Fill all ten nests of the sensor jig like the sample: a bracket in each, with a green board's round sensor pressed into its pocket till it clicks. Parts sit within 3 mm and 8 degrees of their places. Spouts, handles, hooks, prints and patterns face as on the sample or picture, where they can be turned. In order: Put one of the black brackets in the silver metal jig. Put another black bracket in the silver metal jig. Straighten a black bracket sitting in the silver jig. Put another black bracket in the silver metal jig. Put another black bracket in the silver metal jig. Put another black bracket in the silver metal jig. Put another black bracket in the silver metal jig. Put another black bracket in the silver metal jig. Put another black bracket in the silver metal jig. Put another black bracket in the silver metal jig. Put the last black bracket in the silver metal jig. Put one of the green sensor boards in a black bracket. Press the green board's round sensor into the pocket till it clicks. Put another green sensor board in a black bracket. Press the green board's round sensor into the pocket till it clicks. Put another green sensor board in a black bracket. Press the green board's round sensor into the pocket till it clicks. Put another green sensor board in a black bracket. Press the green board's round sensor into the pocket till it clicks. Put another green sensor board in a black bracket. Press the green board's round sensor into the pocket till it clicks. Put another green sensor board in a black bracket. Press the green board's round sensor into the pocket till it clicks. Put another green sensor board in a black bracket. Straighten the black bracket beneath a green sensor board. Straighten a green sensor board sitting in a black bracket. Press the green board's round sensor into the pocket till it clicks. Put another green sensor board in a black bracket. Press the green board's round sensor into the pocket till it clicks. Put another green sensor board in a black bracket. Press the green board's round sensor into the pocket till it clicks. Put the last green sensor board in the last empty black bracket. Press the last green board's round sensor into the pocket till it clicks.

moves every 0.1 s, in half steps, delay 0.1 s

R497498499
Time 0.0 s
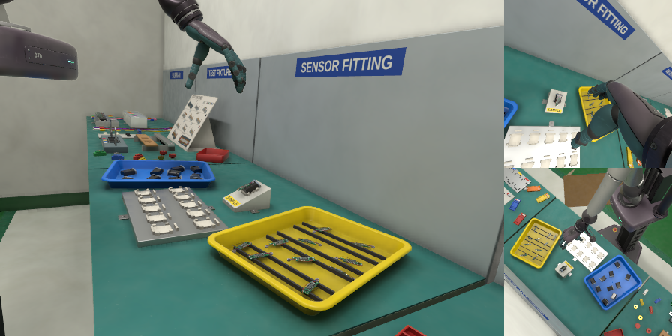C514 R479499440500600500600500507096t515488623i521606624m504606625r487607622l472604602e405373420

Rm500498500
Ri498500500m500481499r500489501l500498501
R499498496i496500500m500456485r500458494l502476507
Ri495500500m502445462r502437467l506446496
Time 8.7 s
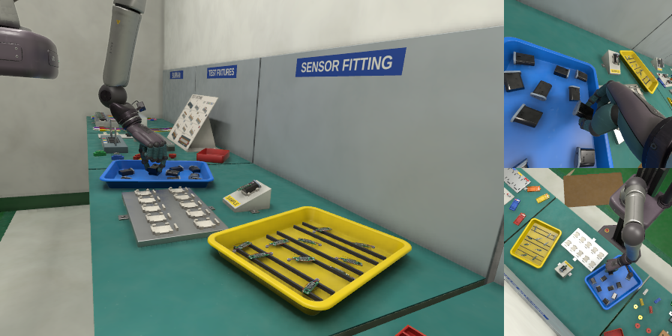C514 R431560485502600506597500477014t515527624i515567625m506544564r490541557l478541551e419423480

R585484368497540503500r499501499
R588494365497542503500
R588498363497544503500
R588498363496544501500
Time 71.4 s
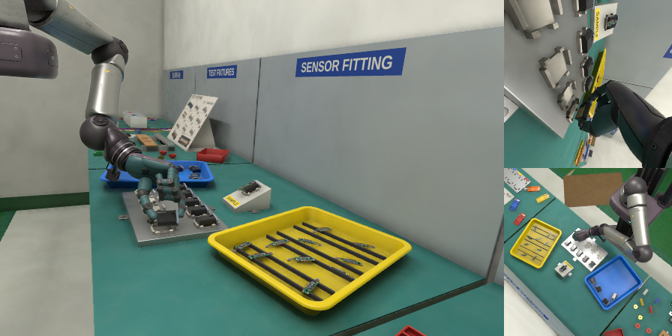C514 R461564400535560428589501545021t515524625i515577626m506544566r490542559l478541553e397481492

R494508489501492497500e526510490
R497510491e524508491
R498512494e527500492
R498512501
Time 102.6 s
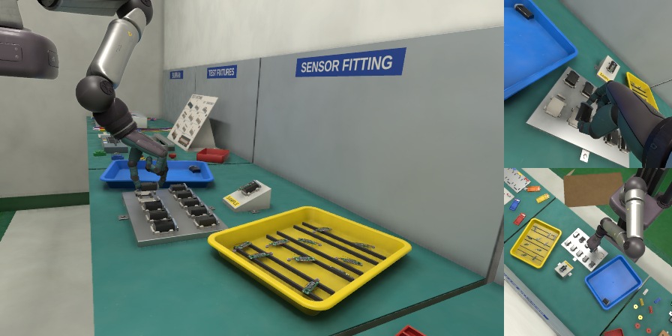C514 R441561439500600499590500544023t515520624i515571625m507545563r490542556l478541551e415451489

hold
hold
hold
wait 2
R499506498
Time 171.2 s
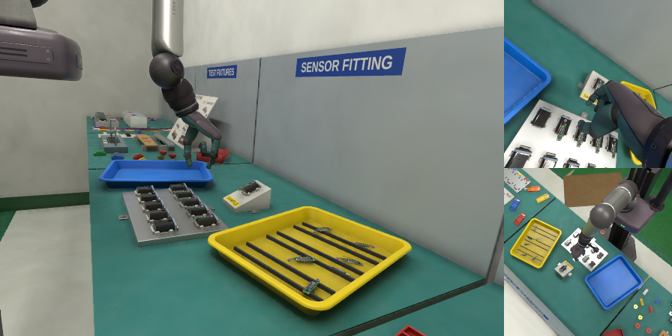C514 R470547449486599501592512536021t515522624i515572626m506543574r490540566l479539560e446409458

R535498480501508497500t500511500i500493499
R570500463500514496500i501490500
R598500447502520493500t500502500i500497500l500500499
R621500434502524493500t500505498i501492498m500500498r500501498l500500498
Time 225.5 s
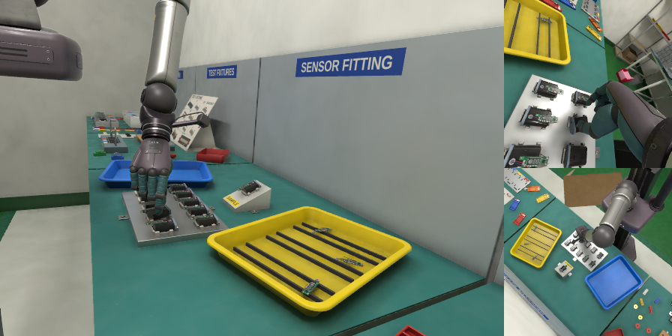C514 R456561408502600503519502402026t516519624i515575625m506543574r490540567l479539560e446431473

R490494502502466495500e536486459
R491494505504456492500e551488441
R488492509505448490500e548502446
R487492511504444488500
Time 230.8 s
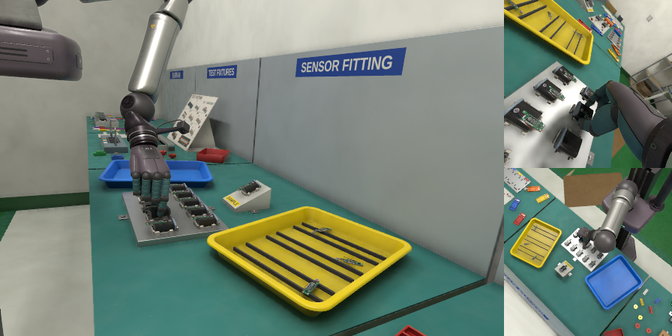C514 R454566411501600495551495414015t515526624i515567626m507544566r490542558l479541553e447438474

R497500499493514505500
R499500498494512502500e462510531
R500500500
hold
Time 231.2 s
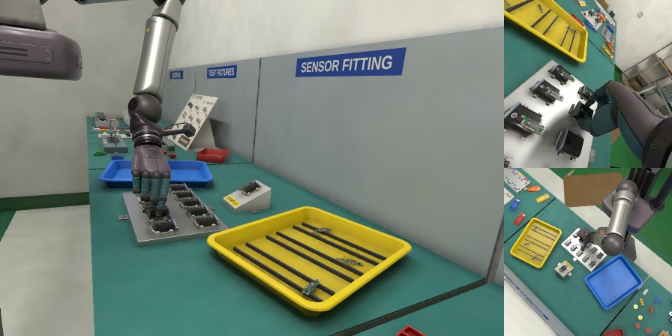C514 R454566411498600490544492411015t515526624i515567626m507544566r490542558l479541553e439439482

hold
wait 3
R499500496
R499504496498502501500
R499506496
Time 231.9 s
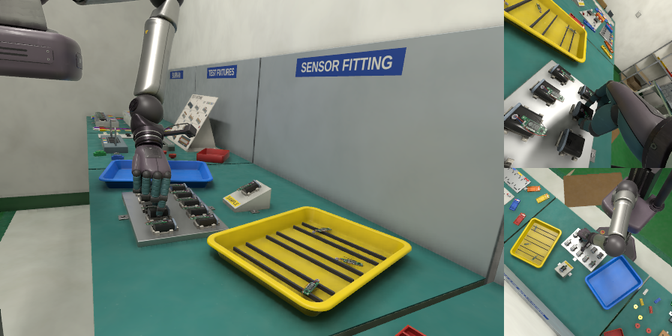C514 R454566412498599490544492411015t515526624i515567626m507544566r490542558l479541553e438439482

R499510496t501505499i500495499m500500501r500500501l500500501
Rt500502500i500498500r500500501
Rt500499500i500501500m500500499r500500499l500500499
Rt499497500i500503500m500500499r500500499l500500499
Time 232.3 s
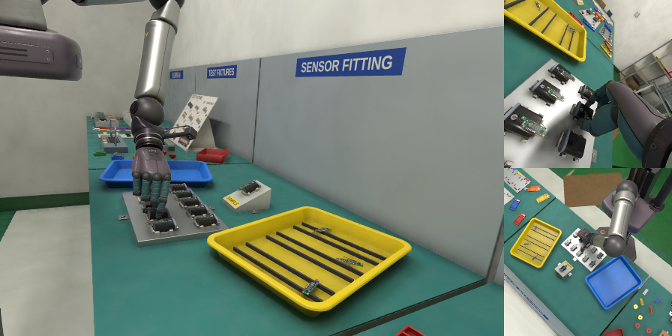C514 R454567411498599489543491410015t516526625i515567626m507544566r490542559l478541554e438441482

Rt499495500i500505500
Rt499493500i500508500m500500502r500499503l501499502
Rt500497500i500505500m500500506r500499504l501499504
Rr500500504l500499503
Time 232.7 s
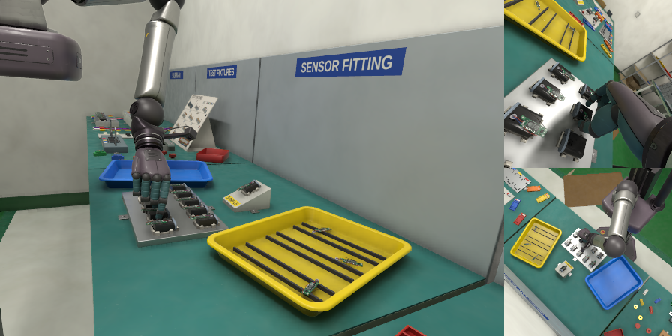C514 R454567411498599489543491410022t515521625i515572626m507544566r490541559l478541553e439441482

Rm499500506r500501503l500500503
Ri500499499r500500502l500500502
R499498498r500500502
R499488498m500500501l500500502
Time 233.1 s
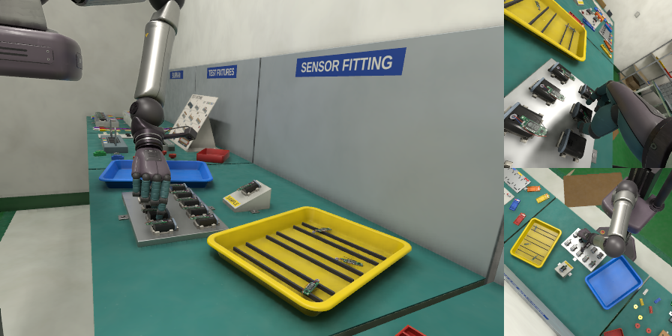C514 R454567411498599489543491410024t515520625i515574626m506543573r490541563l478540557e439441482

R497476499502500499500r500500502
R488468496506498498500
R476468492510498498500t500498500i500502500r500499501l501499501
R463478486514496497500
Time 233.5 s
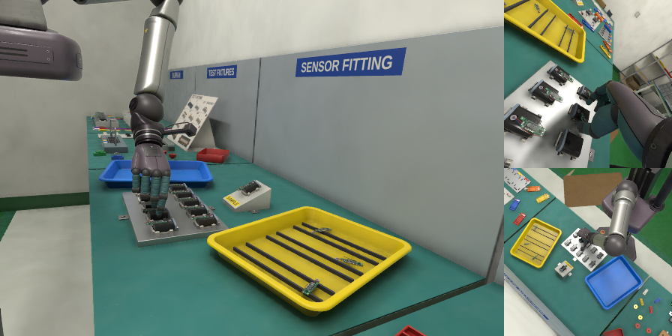C514 R454564411498599490543492410024t515520625i515574625m506543574r490541566l478540559e438438482

R458490486518496497500
R469498490
R484500497510498498500
hold
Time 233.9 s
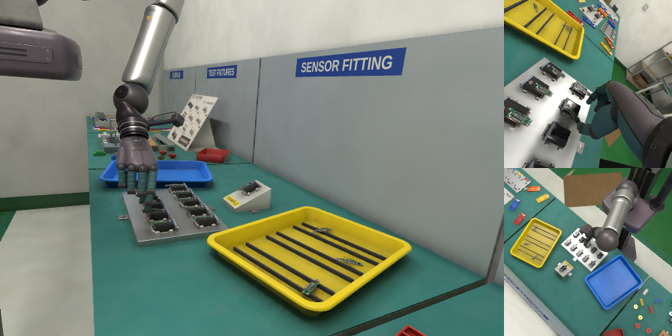C514 R447562410500600499545499411027t515518625i515576625m506543574r490540566l479539560e447434473

R497500499
hold
hold
R501510497
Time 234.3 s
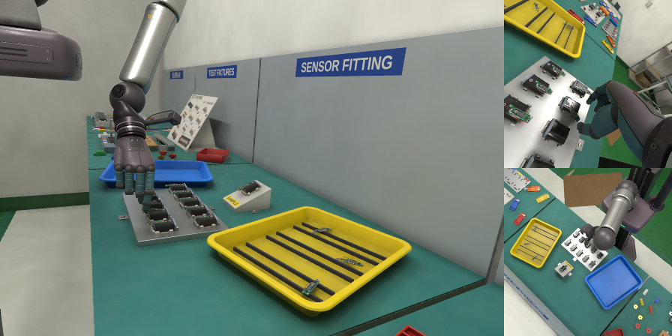C514 R447562410500600500545500411027t515518625i515576625m506543574r490540566l479539560e448434473

R502520499
R504528499
R504530499t500507500i500495500
Rt500513500i500489500
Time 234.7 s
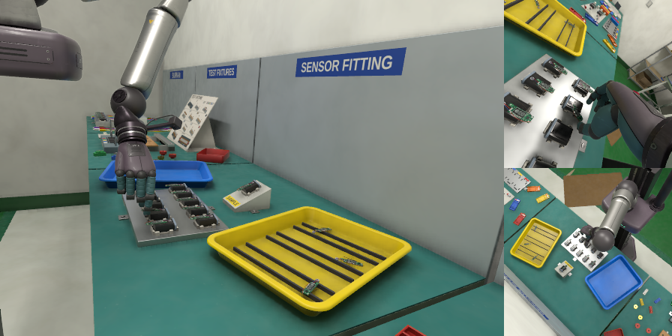C514 R447565410500600500545500411027t515518625i515576625m506543574r490540566l479539560e448436473

R500510496t500513500i500489500
Rt500500499i500492500
R500500494t500504499i500496499r500500499l500500499
R500498494t500503500i500496500r499500500l500501500
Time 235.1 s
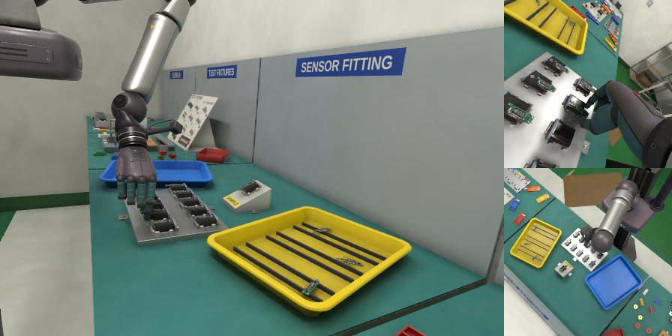C514 R448567410500600500545500411011t515528624i516564625m506543574r490540566l479539560e450439473

Rt500503500i499501500r500500501
R500498494r500500501
Rt500504499i500496499r500500499l500500499
R500498494t501508498i502490498m500500497r500500497l500500498
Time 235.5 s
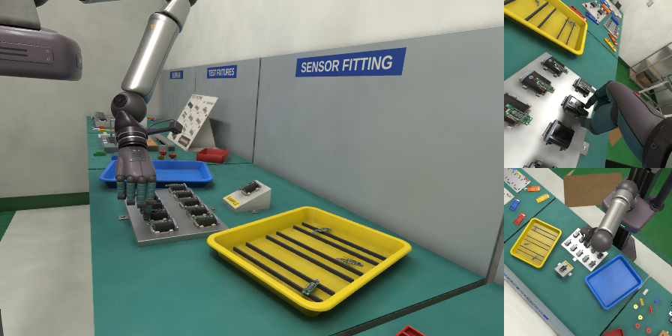C514 R448567409500600500545500411008t515531624i515564625m506543574r490540566l479540560e450439472

Rt500501500i500499500m500500501r500500499l500499500
R500498494t500503499i500498499m500500499l501500500
R500498494t500504499i500497499m500500497r500501498l500500497
Rt500504499i500497499m500500497r500500497l501500497
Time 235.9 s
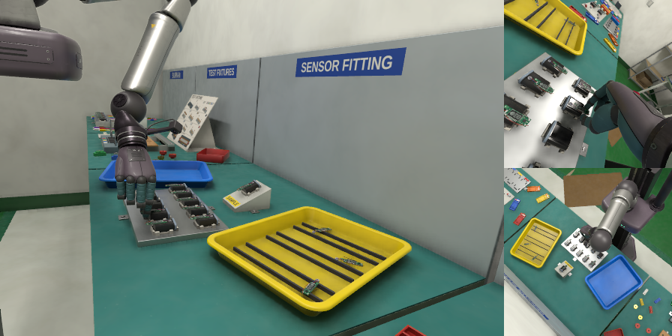C514 R448567409500600500546500411001t515535623i516559624m506543573r490540565l479539559e451439471

R499498496t500501500i500499500m500500497r500500497l500500497
Rm500500497r500500497l500501498
hold
Rm500500498r500501498l500501499
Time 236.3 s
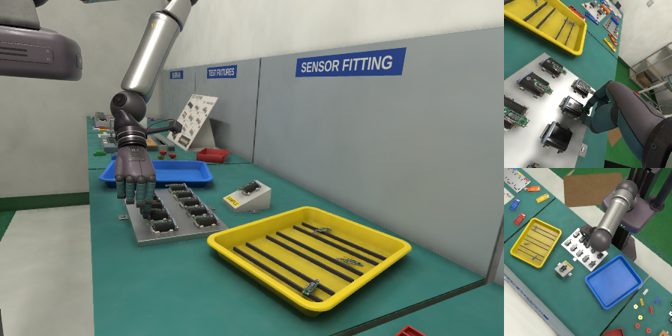C514 R448566408500600500545500411000t515536623i516558624m506544569r490540561l478540555e451439471

hold
Rr500501500
hold
R499502498
R499504498
R497506499
hold
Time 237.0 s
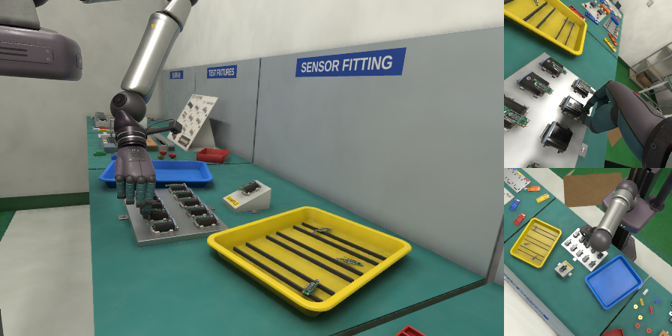C514 R448567408500600500545500411000t515536623i516558624m506544568r490541560l478541554e451440471

Rt500498500i500502500
Rt500495500i500505500
Rt500490501i499510501m500500502r500499501l500500501
Rt500490501i499509501m500499503r500499503l500499503
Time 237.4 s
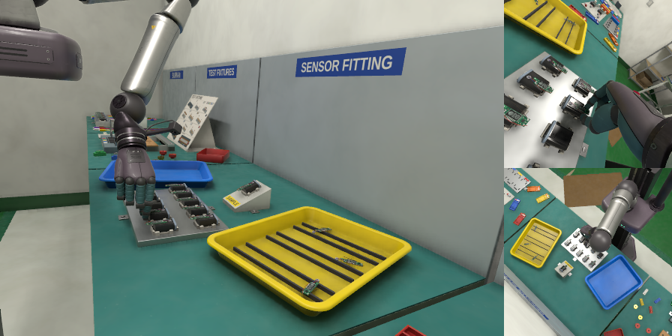C514 R448567408500600500545500411002t515534623i516560624m506544568r490541560l478541554e451440471

Ri499506501m500499504r500498503l500499504
Rt500496500i500503500m500499503r500499503l501499503
Rt500498500i500502500m500500502r500500502l501499502
Rm500500502r500500502
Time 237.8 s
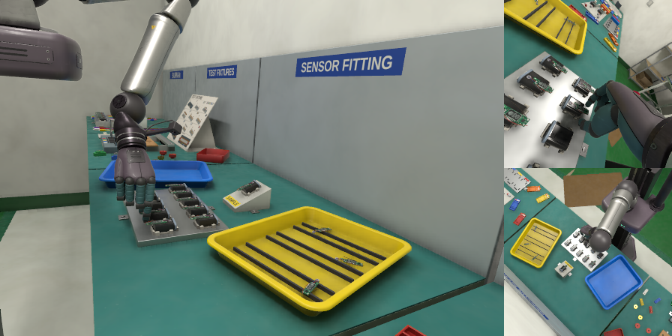C514 R448567408500600500545500411016t515525624i515569625m506543572r490540563l478539558e451440471

R499492498m500501502l500500501
R499480498r500500501
R499468498500502500500
R501458497499506498500
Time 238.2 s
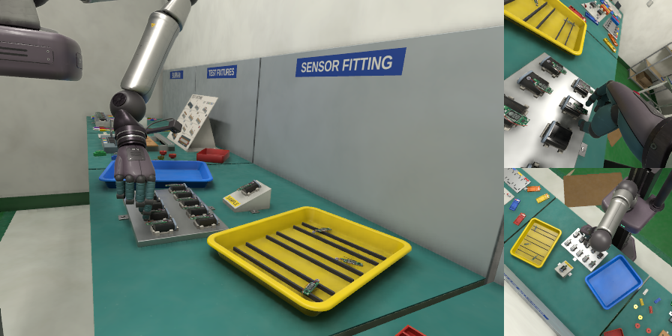C514 R448565409500600500545500411018t515524624i515570625m506543574r490540565l479539559e450437471

R500462496497516499500
R501474497497528497500e448476538
R500488500495538498500e437494553
R501496504497544497500e448500543
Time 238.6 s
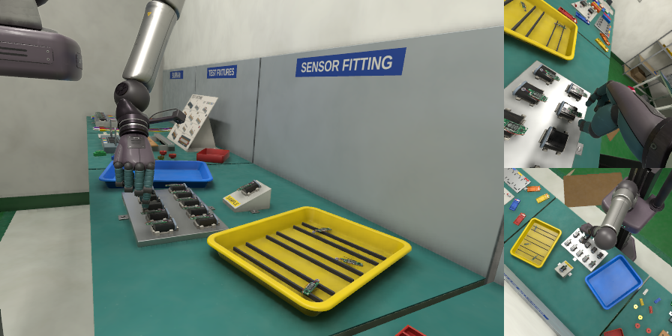C514 R448560408501600498536498407018t515524624i515570625m506543574r490540566l479539560e446432473

R502500506499544496500
R501502504498544494500
R500500500498544494500
R499498498496552495500
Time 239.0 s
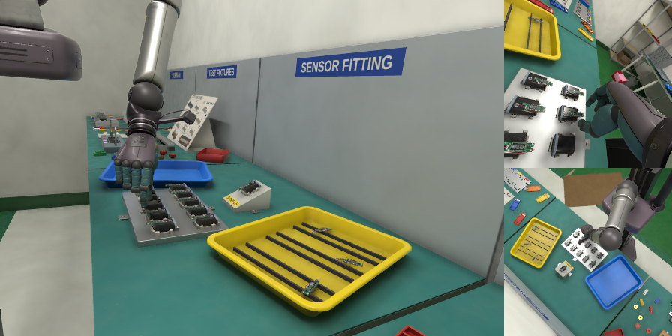C514 R449560409503600496511496401018t515524624i515570625m506543574r490540566l479539560e442430476

R500498500495564493500
R501498502497574491500
R501498504497580491500
R501498504498580488500
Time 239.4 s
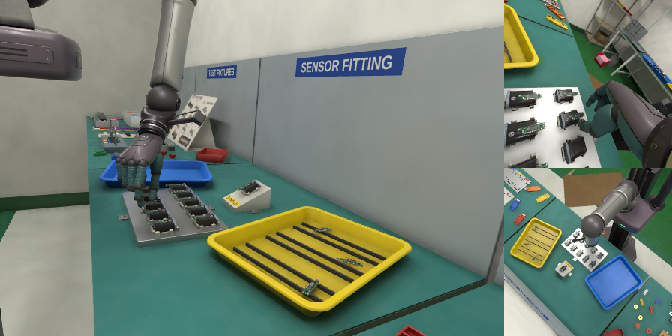C514 R449559409506600492473494404018t515524624i515570625m506543574r490540566l479539560e456424458

R501498504498580488500e539490415
R501498504499578485500
R501498504499578485500e535494398
R501498504499576485500e536496378
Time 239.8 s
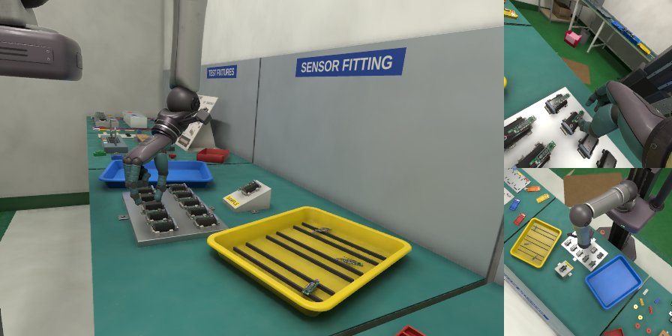C514 R450559410509599486428497431018t515524624i515570625m506543574r490540566l479539560e465422439

R501500502501572485500e531498371
R502506499500556489500e523506400
R500514500501538491500e517516430
R498516501500520496500
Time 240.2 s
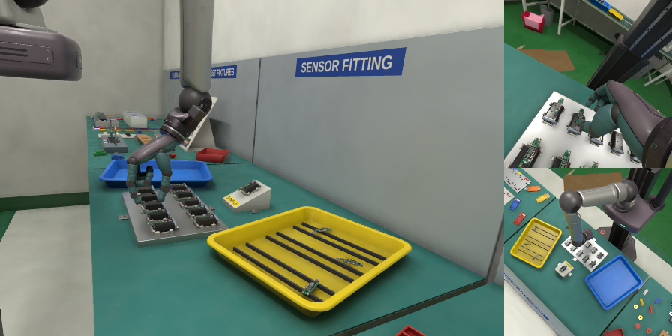C514 R450560410510598483408503461018t515524624i515570625m506543574r490540566l479539560e469423421

R498512501
hold
hold
hold
R500498500501500508500
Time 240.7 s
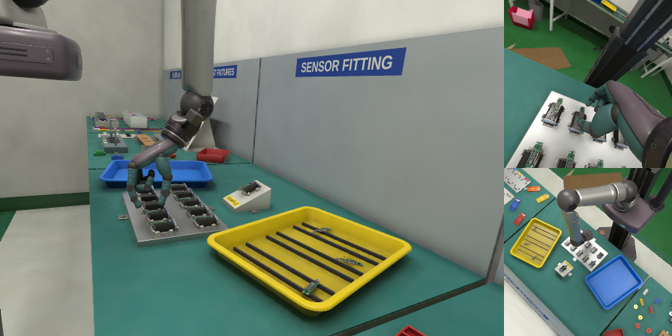C514 R450561411511598482407504464018t515524624i515570625m506543574r490540566l479539560e470424419

R501498502501500515500
R504498505502500523500e512526457
R504500505503500525500e513534444
R504504505504502522500
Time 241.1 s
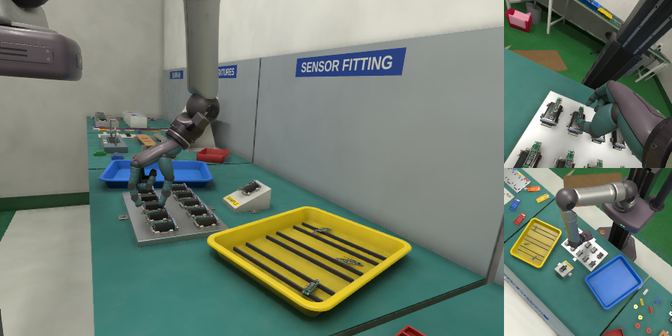C514 R450561411502599483407496464018t515524624i515570625m506543574r490540566l479539560e471426416

R501510502502502516500
R501514502
R498516501
R498512501
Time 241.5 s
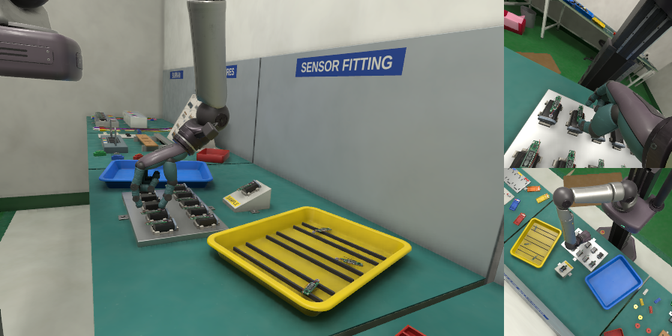C514 R451563412493598484407487465017t516525624i515570625m506543574r490540566l479539560e473432409

hold
Rt499497501
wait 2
R497490499t499496501
R502472495500498500500t499502501i500495500
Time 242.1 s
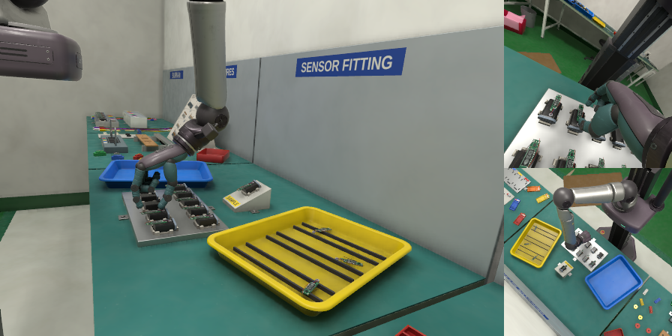C514 R451563412493599484407488465017t516525624i515570625m506543574r490540566l479539560e473432409

R530458476502494499500t499500500i500498500
R561456456503486497500t500506499i500495499m500500499r500501499l500500499
R595470433504480494500t500505500i500496500m500500501r500500501l501500500
R616486416504474494500t500504500
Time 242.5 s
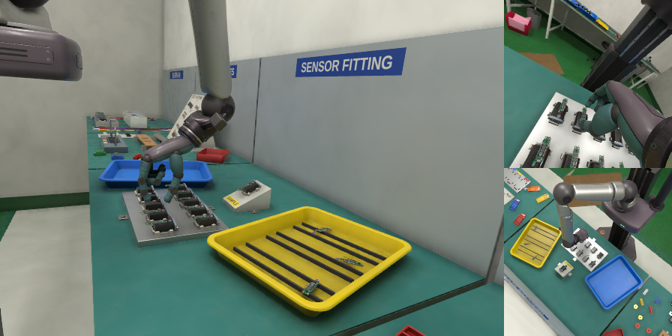C514 R457557408495599485409489460013t515527624i515566625m506543574r490540565l479539559e471427407

R630496409504472492500t500503501m500500501l500500501
R632498406504472492500t500504500i500496500
R631498404503472490500t500501500i500499500
R632498406503472490500t500505498i500494498m500500498r500501498l500500499
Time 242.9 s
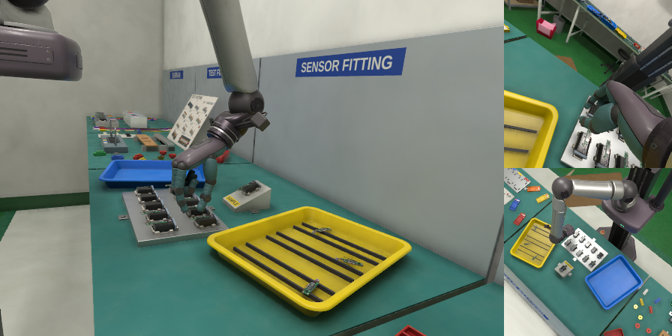C514 R479556393501599488416494446006t515532625i516562625m507543575r490540566l479539560e470426400

R632500406502470489500t500502500i500499500m500500499r500500499e504524475
R634500406502470489500t500506499i500495499m500500499r500500499e506532476
R634500406502470489500t501508498i501493498m500500497r500500497l501500497
R632500408500472489500t500498501i500502501m500500501r500500501l500500501
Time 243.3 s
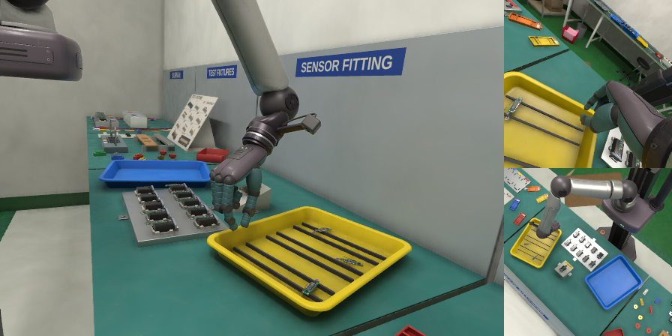C514 R502556377508599490426499433000t515536624i516558624m507543573r490540565l479539559e471430394

R626504413500472489500i499504501l500500501
R613512420498476490500i499505502
R579526443499482492500
R546538468
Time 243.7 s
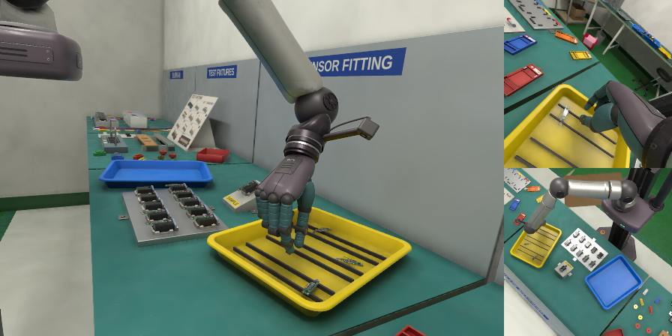C514 R525558360515599492438503422004t515533625i515561626m507543574r490540566l479539559e472442389

R517532489
R504518499499498498500
hold
hold
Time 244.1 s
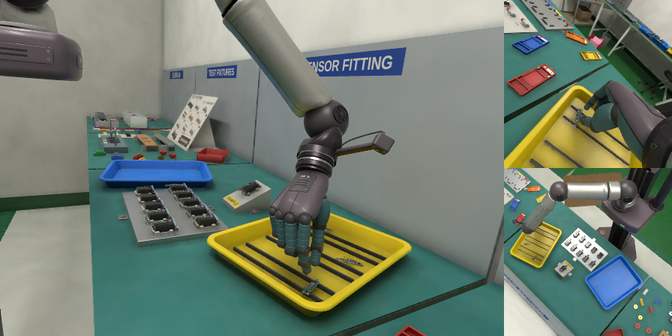C514 R527562359516598492440504420004t515533625i515561626m507543574r490540566l479539559e473447388

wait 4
R497498503
hold
hold
hold
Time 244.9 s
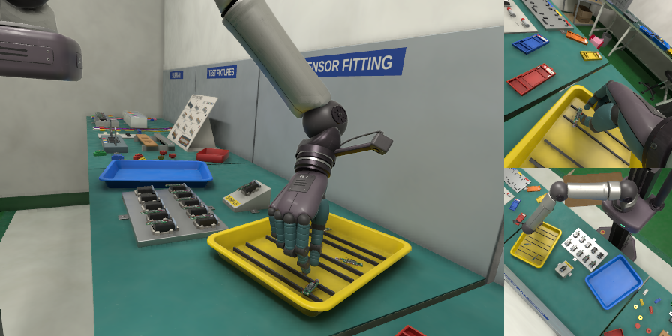C514 R527562359516598492440504420004t515533625i515561626m507543574r490540566l479539559e473447389

hold
R501514497499498498500
R505530492499498496500
R505542492
R502538495
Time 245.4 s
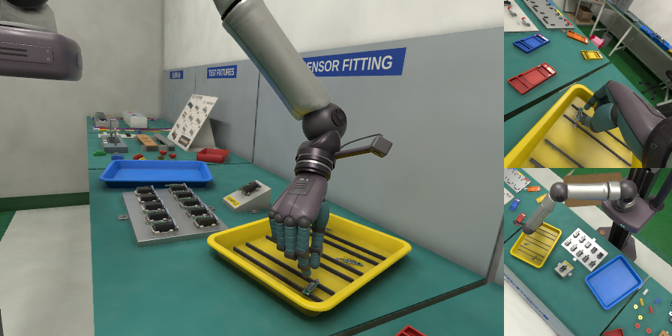C514 R528564359517598492440504420004t515533625i515561626m507543574r490540566l479539559e473449389

R499524498
R498510501
hold
hold
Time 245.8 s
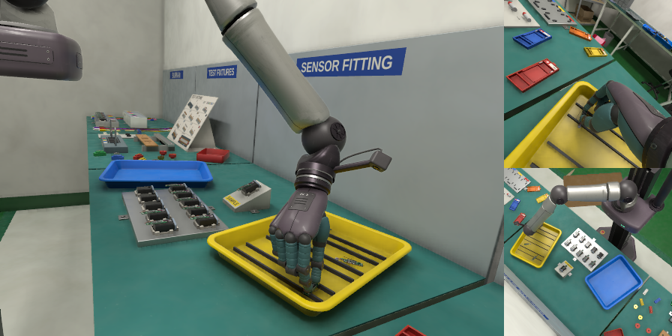C514 R528569358518598492441504420004t515533625i516560625m507543574r490540566l479539559e473453389

Rt500507499i501495500
hold
Rt500506500i501495500
Rt500504500i500496500
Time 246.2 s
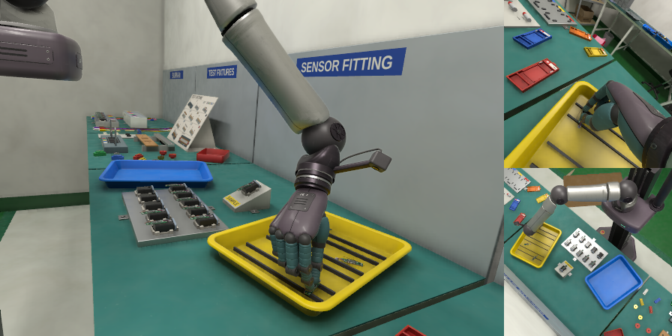C514 R528569358518598492441504420000t515538624i517555625m507543574r490540566l479539559e473453389

Rt500498500i500496500
Rt500504499i500496499
Rt500509497i501492497m500500498r500501498l500500498
Rt501515495i502489495m500500497r500500497l501500497
Rm500500497
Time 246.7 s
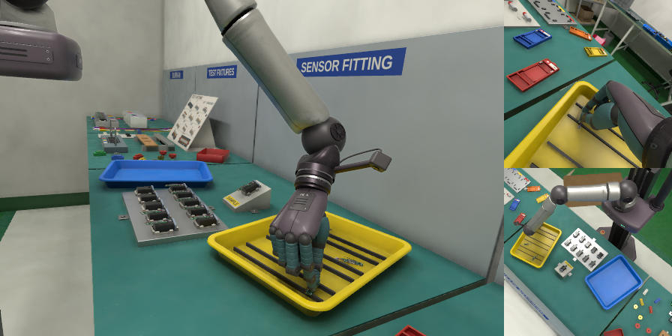C514 R528569358518598492441504420000t515539625i517552625m507543574r490540566l478539559e473453389

Rm500500497r500500497l501501497
R496500501m500500497r500500497
R496494501m500500497l500500498
R496486501m500500497r500500497l500500498
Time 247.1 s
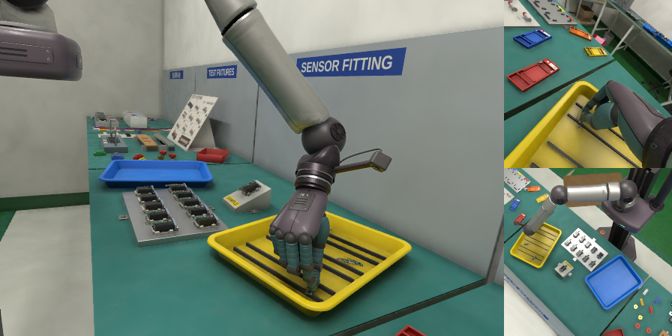C514 R528569358518598492441504420000t515539625i517552625m507543570r491540562l479540555e473453389

R498476501t501512496i502490496m500500497l500500498
R497468499t501508498i501494498m500500497r499500497l500501498
R497474499t501507498i501495498m500501498r499501499
Rl500501500
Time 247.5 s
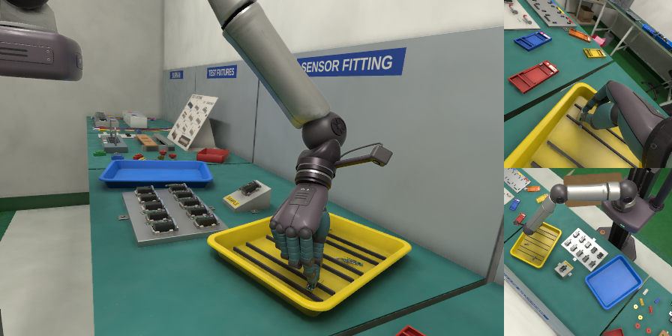C514 R528566358518598492441504420000t515540625i517553625m507544566r490540558l479540552e473449388

R498494501r500502500
Rm500500501l500500501
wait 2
R498480501e500484506
R491462505
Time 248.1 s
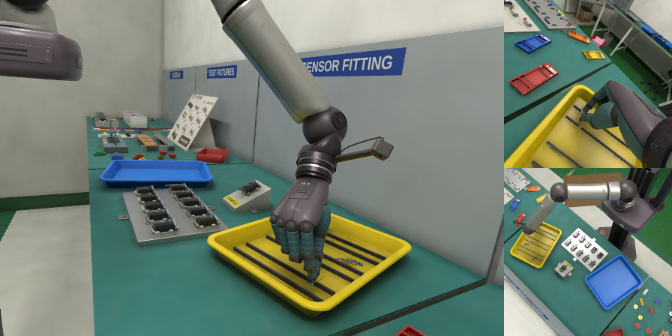C514 R528564358518598492441504420000t515540625i517553625m507544566r490542558l478541553e473449388

R465452526499506498500
R430458554500512500500
R399472578500520500500
R380486591498522501500i501494498r500500501
